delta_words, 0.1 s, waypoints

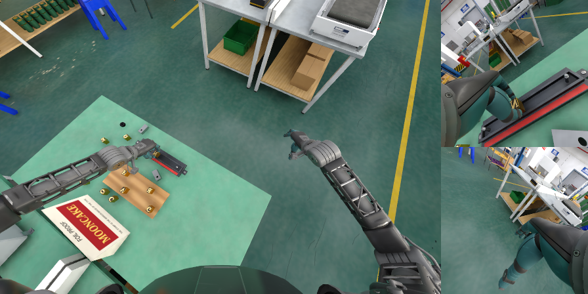R 330 665 263, 0 100 0, 0 0 100, 96, tips 15 -12 123, 21 106 124, 4 106 125, -13 107 122. L -332 715 243, 0 100 2, -52 1 -85, 11, tips 15 -29 124, 15 -64 125, 6 -45 63, -10 -43 56. Camera 1565, 0 93 36, 100 0 0

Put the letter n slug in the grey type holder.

R left 1 cw 1 L down 5 tipaway 0 close 11t501483495i502517494m500500500r500500500
